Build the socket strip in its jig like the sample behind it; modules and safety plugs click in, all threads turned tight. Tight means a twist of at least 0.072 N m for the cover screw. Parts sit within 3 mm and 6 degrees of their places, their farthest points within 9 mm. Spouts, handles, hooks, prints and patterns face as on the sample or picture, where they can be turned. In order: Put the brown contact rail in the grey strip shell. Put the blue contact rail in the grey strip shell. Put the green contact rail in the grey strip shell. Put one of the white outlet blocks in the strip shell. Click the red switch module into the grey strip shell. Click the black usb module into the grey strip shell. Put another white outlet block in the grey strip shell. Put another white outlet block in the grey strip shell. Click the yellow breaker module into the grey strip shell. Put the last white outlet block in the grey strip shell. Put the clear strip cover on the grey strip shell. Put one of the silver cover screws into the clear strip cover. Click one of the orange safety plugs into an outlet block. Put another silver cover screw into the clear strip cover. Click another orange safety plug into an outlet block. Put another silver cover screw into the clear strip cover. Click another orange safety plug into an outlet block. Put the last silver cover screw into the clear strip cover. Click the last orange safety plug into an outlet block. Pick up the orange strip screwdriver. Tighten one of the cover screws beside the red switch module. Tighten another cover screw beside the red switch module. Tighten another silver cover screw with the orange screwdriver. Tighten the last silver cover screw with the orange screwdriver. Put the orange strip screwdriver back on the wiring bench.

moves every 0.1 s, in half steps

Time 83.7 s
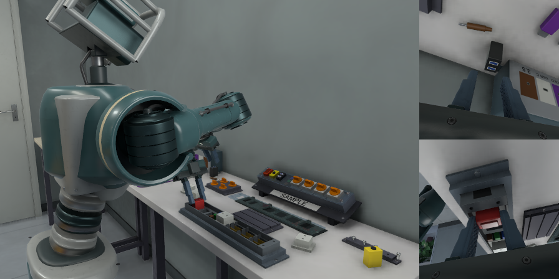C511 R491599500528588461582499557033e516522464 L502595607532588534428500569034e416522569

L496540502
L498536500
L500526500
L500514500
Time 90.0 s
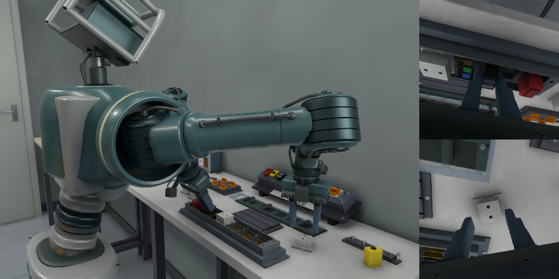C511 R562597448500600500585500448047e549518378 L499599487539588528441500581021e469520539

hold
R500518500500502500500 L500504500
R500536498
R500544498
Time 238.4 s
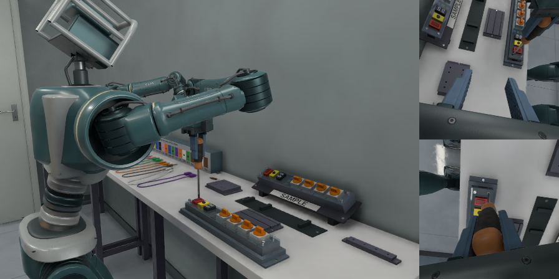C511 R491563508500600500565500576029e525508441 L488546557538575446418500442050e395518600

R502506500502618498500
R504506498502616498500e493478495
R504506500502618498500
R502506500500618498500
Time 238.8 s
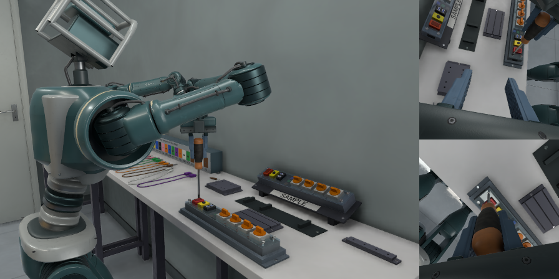C511 R492563507500600500600500504029e524504440 L488546557538575446418500442050e395518600

R502506500500618498500e492476499
R502506498500618498500
R502506498500618498500
R502506498500618498500
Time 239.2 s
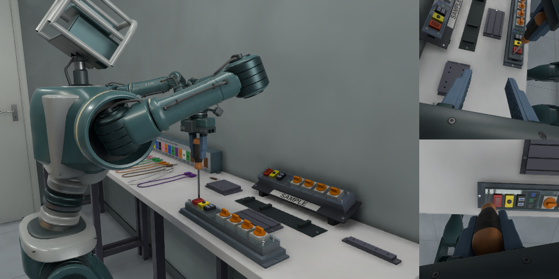C511 R492563507500600500570500428029e522499440 L488546557538575446418500442050e395518600

R502506498500618498500e488472499
R502506498500618498500
R500506498498614498500
R500500500500468500500
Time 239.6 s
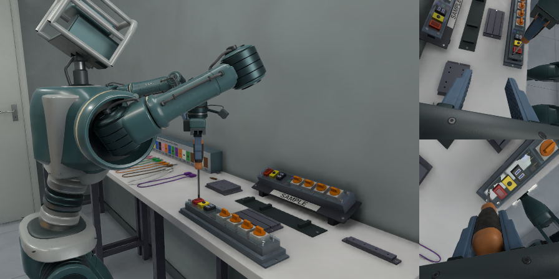C511 R491563507499600500495500400029e520494439 L488546557538575446418500442050e395518600

hold
R502500500
hold
hold
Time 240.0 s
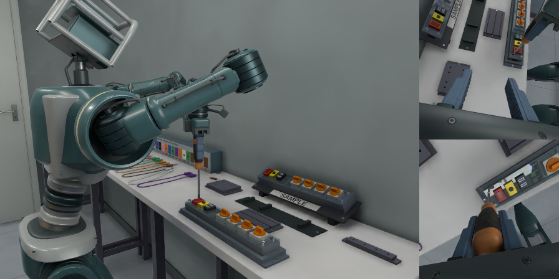C511 R491563507499600500529501404029e522497439 L488546557538575446418500442050e395518600

R502502500500538500500
R502502498500570500500e490480499
R502502498500556498500
hold
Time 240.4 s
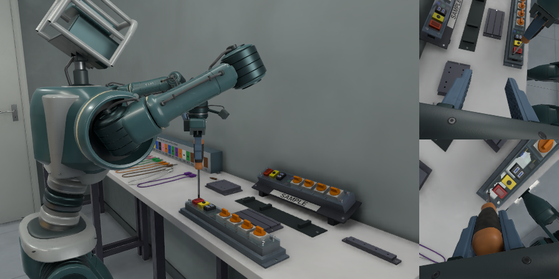C511 R491563507499600501497501400029e520494439 L488546557538575446418500442050e395518600

hold
hold
R502502500500494498500
R502498500500488498500
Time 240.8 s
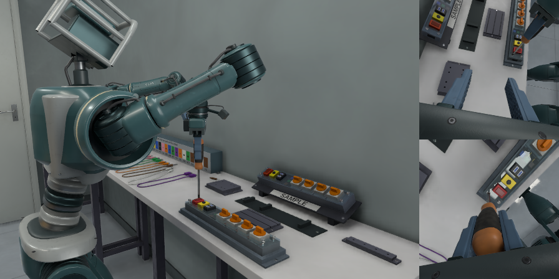C511 R492563507499600501498501400029e520494439 L488546557538575446418500442050e395518600

R502484500498488498500
R500468498498492498500
R485460492500492498500
R470462482500490498500
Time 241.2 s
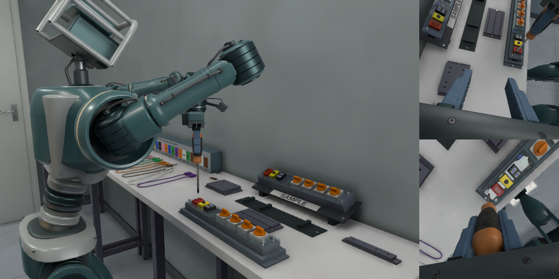C511 R490557506500600500505500400029e519492438 L488546557538575446418500442050e395518600

R463476478498490500500
R467490480498486500500
R480500488500454500500
R491500495500418500500
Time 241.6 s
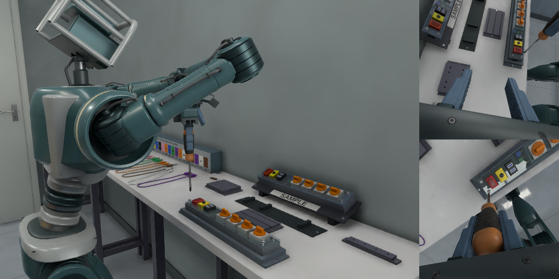C511 R484555502501600500529499404029e519491437 L488546557538575446418500442050e395518600

R498500500498400502500
R500500502498398502500e512524503
R500500502500396500500
R500500500502396500500
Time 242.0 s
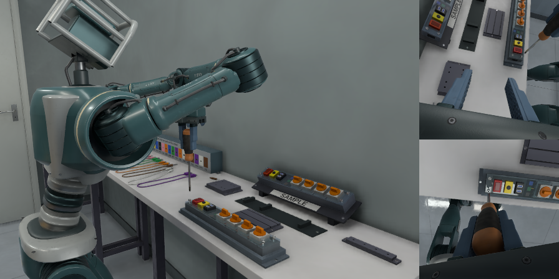C511 R484555502501600500587499450029e521496438 L488546557538575446418500442050e395518600

R500500500500396500500
R502500500500396500500e510522501
R500500500500394500500
R498500500500394500500
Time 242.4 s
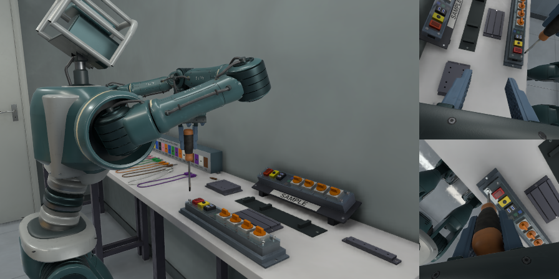C511 R484555502501600501597499524029e524501438 L488546557538575446418500442050e395518600

R500500500498396500500
R500500500498396500500e507520505
R500500500500396500500
R498500500500396500500
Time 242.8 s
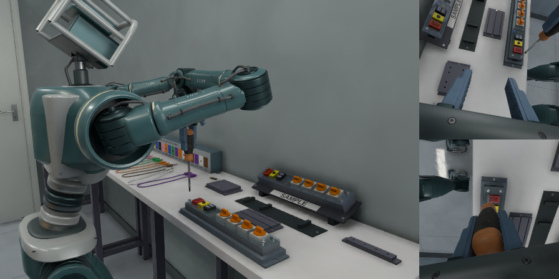C511 R484555502500600501554499584029e525506440 L488546557538575446418500442050e395518600

R500498500500396500500
R500498502498396500500e505520507
R500500500498396500500
R500500500500396500500
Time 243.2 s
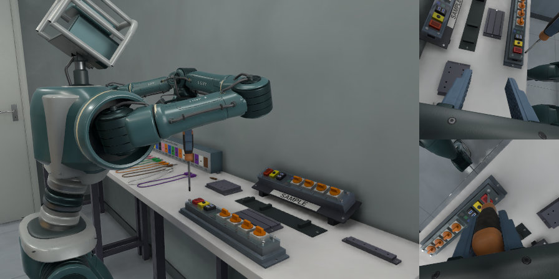C511 R484555502500600500481500598029e526511441 L488546557538575446418500442050e395518600

R500500500500396500500e503518506
R500500500498396500500
R500500500498394500500
R500500500500402500500e500496498
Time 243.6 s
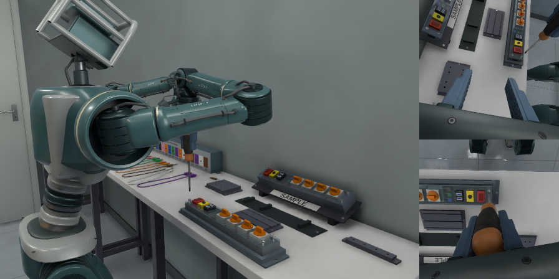C511 R484555502499600500419500558029e527516443 L488546557538575446418500442050e395518600

R500500500500438500500
R500498500500476500500e498486496
hold
hold
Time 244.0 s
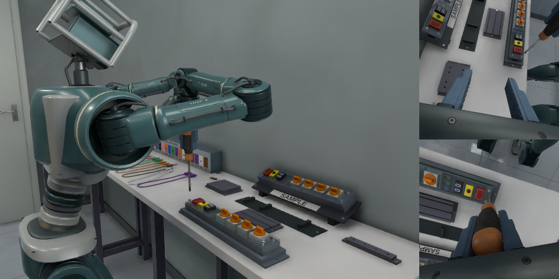C511 R484555502499600500409499542029e527513442 L488546557538575446418500442050e395518600

R498508500500516500500
R498518500500532500500
R498524500500540500500
R500522500500542500500
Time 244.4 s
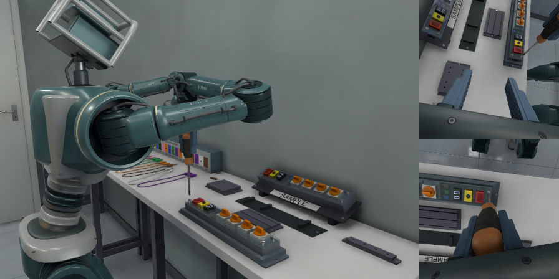C511 R484559502499600500421500561029e527514442 L488546557538575446418500442050e395518600

R500512500500550500500
R500506500500554500500
R500512500502536500500
R500522500
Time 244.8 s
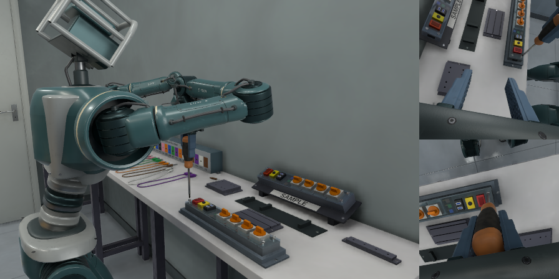C511 R484562502499600501442499582029e527514441 L488546557538575446418500442050e395518600

R500518500500502500500
hold
hold
hold
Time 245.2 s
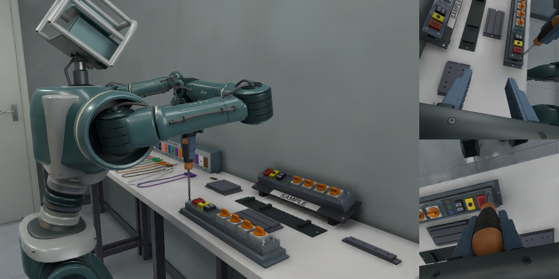C511 R484562502499600500443500582029e527515442 L488546557538575446418500442050e395518600

R500506500500544500500e500490496
R500506500500592500500
R500504500502612500500
R502504500502614500500e497480490
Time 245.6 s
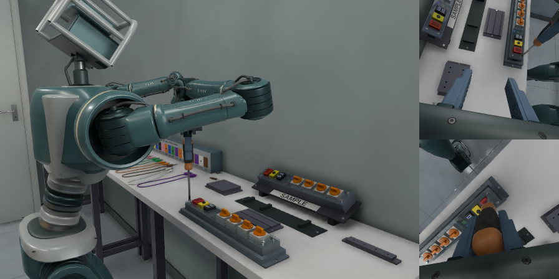C511 R484562502500600500501500600029e527512441 L488546557538575446418500442050e395518600

R502504500502616500500
R502504502500616500500
R502504500500614500500
R502504500502616500500e493476495
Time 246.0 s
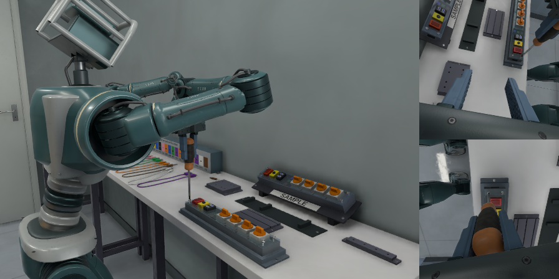C511 R484562502500600500575500566029e526508440 L488546557538575446418500442050e395518600

R502504500502616498500
R500504500500616498500
R502504500500616498500
R502504500502616498500e492474497
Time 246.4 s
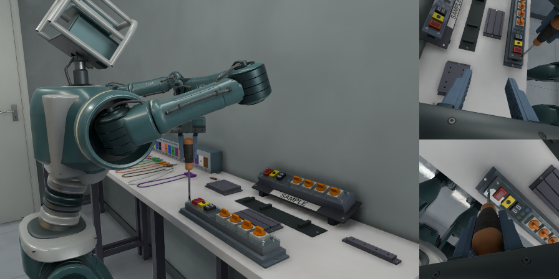C511 R484562502500600500599500488029e524503439 L488546557538575446418500442050e395518600

R502504498502616498500
R502504498500614498500
R502504500500614498500e488474501
R502504500500616498500
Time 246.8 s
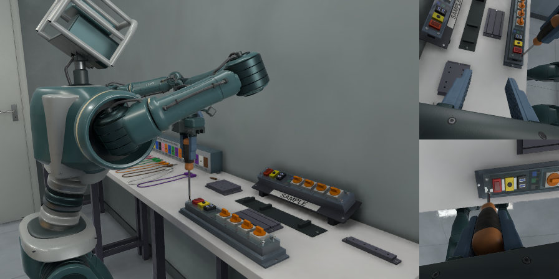C511 R484562502500600500558500419029e522498438 L488546557538575446418500442050e395518600

R500504498500616498500
R502502498500606498500
R502492500
R502482500498500498500e492484499
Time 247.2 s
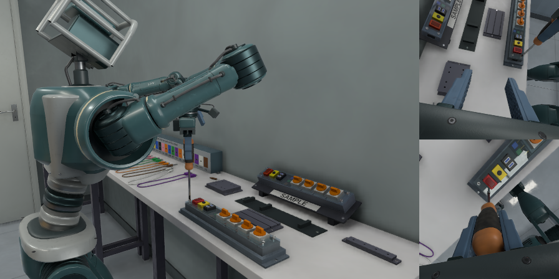C511 R484561502500600500506500400029e521494437 L488546557538575446418500442050e395518600

R502482500498442498500
R500490500500404500500
R500498502500388500500
R502500502500386500500
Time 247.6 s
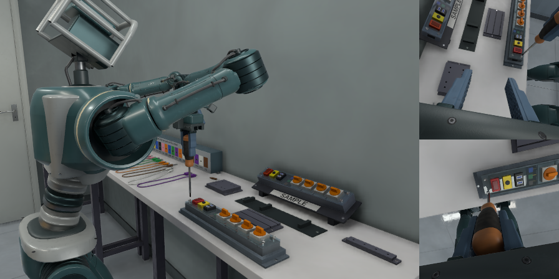C511 R484560502501600500567499426029e522497438 L488546557538575446418500442050e395518600

R500500502500386500500e510524503
R500500502500386500500
R500500500500386500500
R500500500500384500500
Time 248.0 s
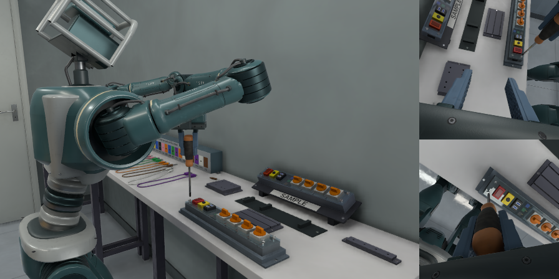C511 R484560502501600501600499500029e524502439 L488546557538575446418500442050e395518600

R498500502498384500500e507520505
R498500502498386500500
R498500502500384500500
R500500500500386500500
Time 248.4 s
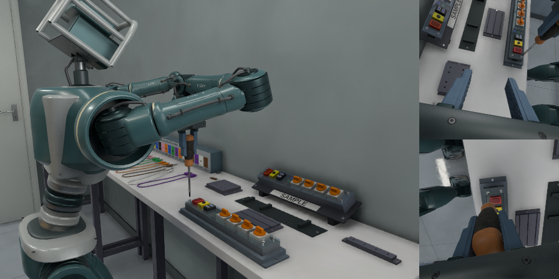C511 R484560502500600501567499574029e525507440 L488546557538575446418500442050e395518600

R500500500500384500500e505520505
R498500500498384500500
R498500500498384500500
R498500500500386500500
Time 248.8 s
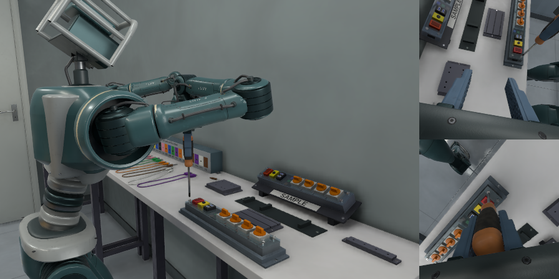C511 R484560502500600500489500599029e527512441 L488546557538575446418500442050e395518600

R498498500500386500500e503518506
R498500498500386500500
R500500500498384500500e503516506
R500500498498384500500
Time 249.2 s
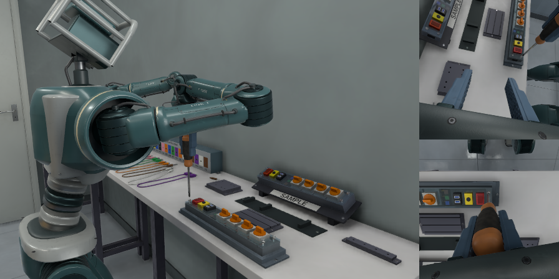C511 R484560502499600500419500559029e527516442 L488546557538575446418500442050e395518600

R500498500500386500500
R500502498500390500500
R500512498500418500500e502514500
R500522500500450500500
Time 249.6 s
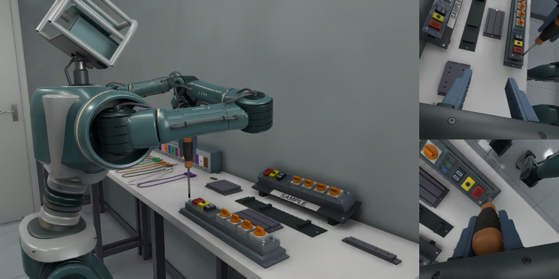C511 R484561502499600500400499495029e528520443 L488546557538575446418500442050e395518600

R500516500500476500500
hold
R500502500
hold
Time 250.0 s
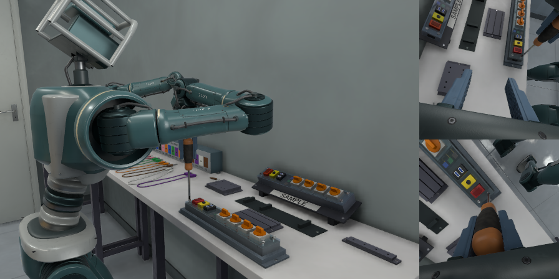C511 R484563502499600500401499488029e528521443 L488546557538575446418500442050e395518600

R500502500500508500500
R500504500500548500500
R500504502500590500500
R500504502500612500500
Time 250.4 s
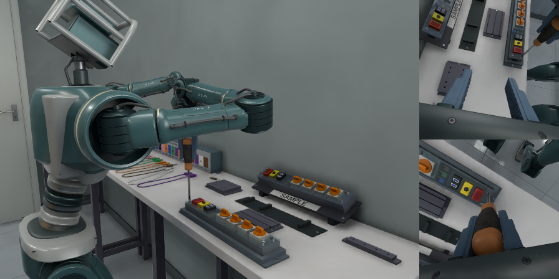C511 R484563502500600500405500530029e528521443 L488546557538575446418500442050e395518600

R500504502500616500500
R500504502500616500500e499482494
R502504502502616500500
R502506502502616500500
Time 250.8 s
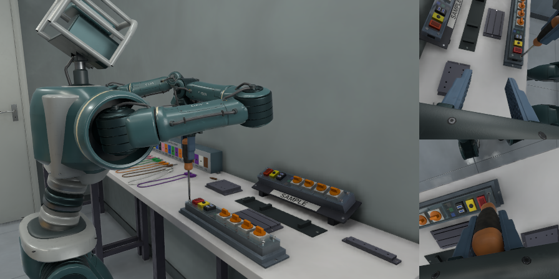C511 R484563502500600500458500591029e527517442 L488546557538575446418500442050e395518600

R502506502502618500500e499484492
R502506502502618500500
R502506502502618500500
R502506500502616500500e497484492
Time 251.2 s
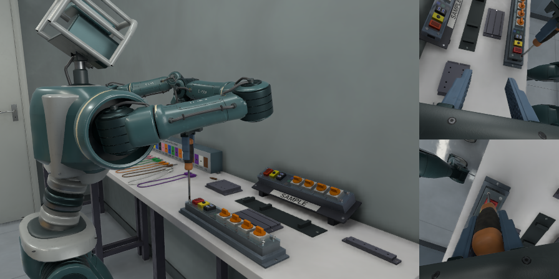C511 R484563502500600500539500592029e527514441 L488546557538575446418500442050e395518600

R502506500502616500500
R502506500502618498500
R502506500502618498500e495478495
R502506500502616498500
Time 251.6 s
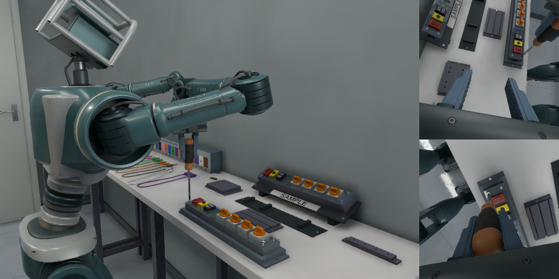C511 R484563502500600500595500532029e526509440 L488546557538575446418500442050e395518600

R502506500502616498500
R502506500502616498500
R502506500500618498500e494476497
R502506500500618498500
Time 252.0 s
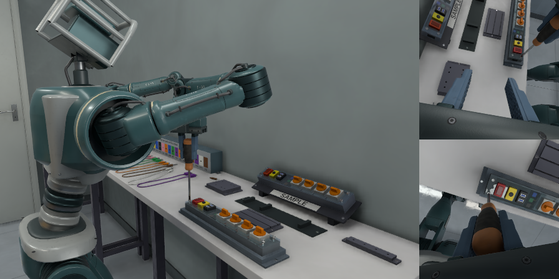C511 R484563502500600500587500451029e525505439 L488546557538575446418500442050e395518600

R502506500500618498500
R502506498500616498500
R502506498500616498500e490472499
R500506498500616498500
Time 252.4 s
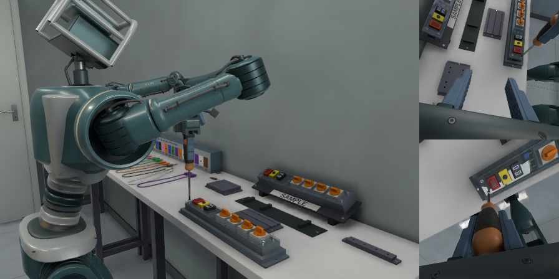C511 R484563502499600500523500403029e523500438 L488545557538575446418500442050e395518600

R500504498500608498500
R500494500
R502482500498502498500
R502482500498444498500
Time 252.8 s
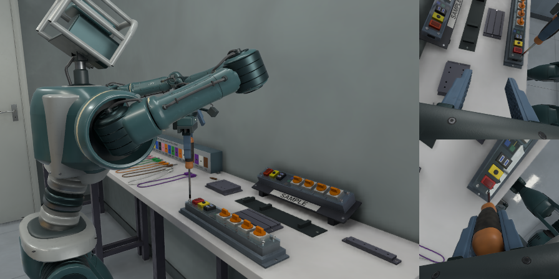C511 R484560502500600499496499400029e522497438 L488546557538575446418500442050e395518600

R500492500500406500500
R502500500500388500500e508522501
R502500502500386500500
R500500502500386500500
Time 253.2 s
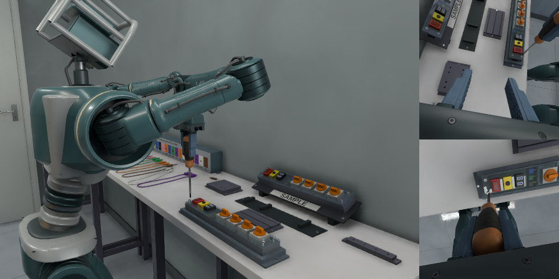C511 R484560502501600500569499427029e523501439 L488546557538575446418500442050e395518600

R500500502500384500500
R500500502500384500500
R500500502498386500500e507520505
R500500502500386500500
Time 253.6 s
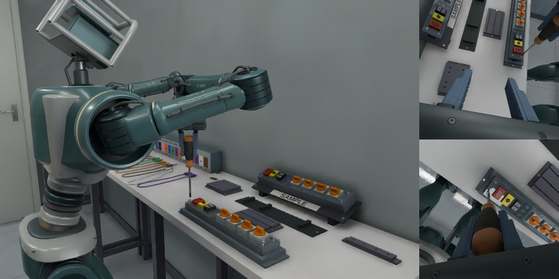C511 R484560502501600500600499502029e525506440 L488546557538575446418500442050e395518600

R500498502500384500500
R498500500500384500500
R498500500498386500500e503518508
R498500500498384500500
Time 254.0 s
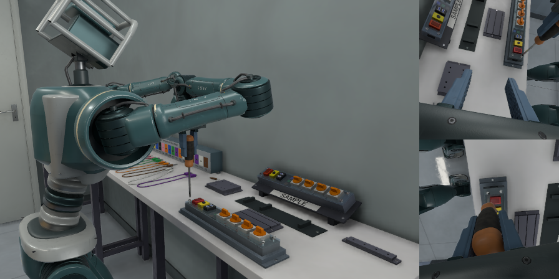C511 R484560502500600500565499576029e526511441 L488546557538575446418500442050e395518600

R498500502500384500500
R498500502500384500500e504518503
R500500500500386500500
R500498500500386500500
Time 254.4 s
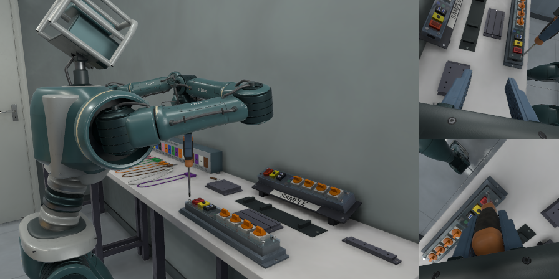C511 R484560503500600501487499599029e527515442 L488546557538575446418500442050e395518600

R498500498498386500500
R498500498498384500500e501514508
R498500500500384500500
R500498500500384500500
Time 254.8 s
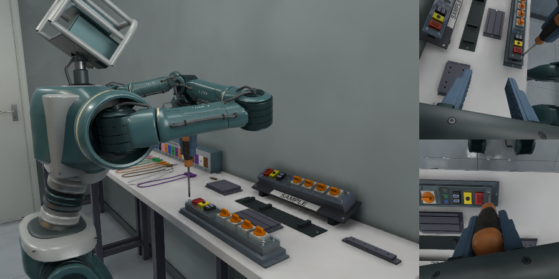C511 R484560502499600500418499557029e527519443 L488546557538575446418500442050e395518600

R500502498500392500500e500498498
R500512498500418500500e499490494
R500522498500450500500e500500496
R500518500500476500500
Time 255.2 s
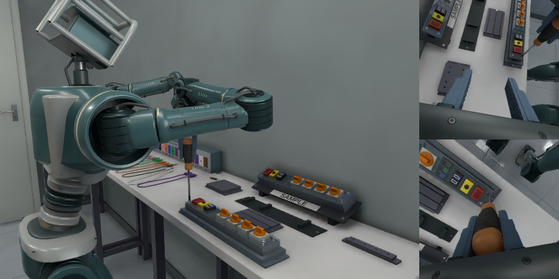C511 R484563502499600500400499508029e528519443 L488546557538575446418500442050e395518600

R500506500500492500500
R500504500
hold
R500504500500508500500
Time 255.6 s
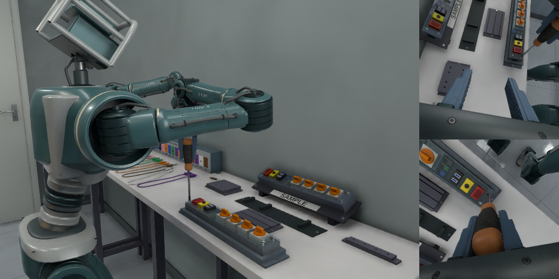C511 R484563502499600500400500507029e528520443 L488546557538575446418500442050e395518600

R500504502500548500500
R500506502500590500500
R500506502500612500500
R502506502502616500500
